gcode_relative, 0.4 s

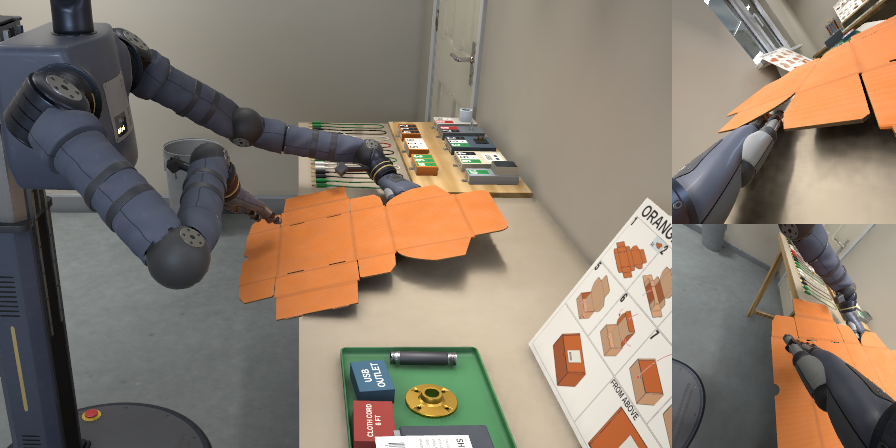R 335 9 858, -2 -5 -100, 48 87 -6, 28, tips 56 104 75, 26 141 100, 4 153 103, -18 145 97, -40 122 86. L 706 207 810, 24 -37 -90, -49 75 -44, 30, tips 56 -104 74, 27 -144 96, 5 -153 102, -18 -145 97, -40 -123 85. Base. Camera 524 -1392 1505, 1 92 -40, 100 0 3

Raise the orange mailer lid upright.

T1 G91 G1 X42.8 Y-11.1 Z2.0 A3.3 B-2.6 C-14.5 S27.8
T2 G91 G1 X0.0 Y0.0 Z0.0 A0.0 B0.0 C0.0 S29.3
T2 M100 (index) 0.0 1.0 1.0
